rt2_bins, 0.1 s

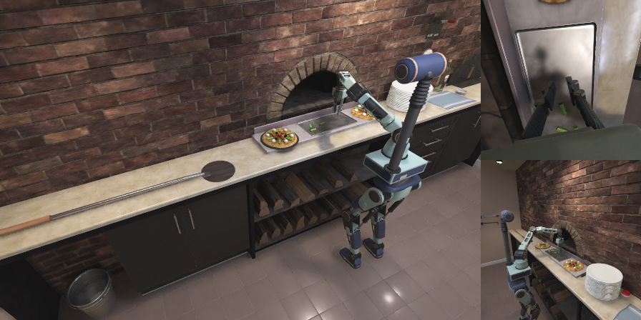R 567 19 89, 0 -2 -100, -98 -20 1, 28. Base. Camera -863 1353 1030, 75 -28 -60, -38 -92 -5

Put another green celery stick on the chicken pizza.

0 128 146 128 129 128 129 202 128 128 128
